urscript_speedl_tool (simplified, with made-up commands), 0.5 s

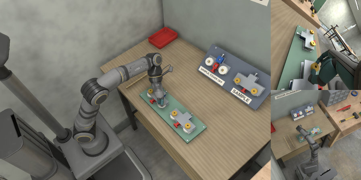R -18 851 596, 0 100 0, 0 0 -100, 11, tips 14 23 90, 14 55 91, 6 38 53. Base. Camera 891, -13 77 62, 99 17 0

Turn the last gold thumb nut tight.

speedl(in_tool([0.001, -0.001, 0.000, 0.01, 0.01, -1.83]), a=5)
rq_move(203)
set_thumb([-0.003, -0.020, 0.004])
set_index([-0.002, 0.019, 0.005])
set_middle([0.000, 0.000, 0.000])
set_base([0.000, 0.000, 0.000])
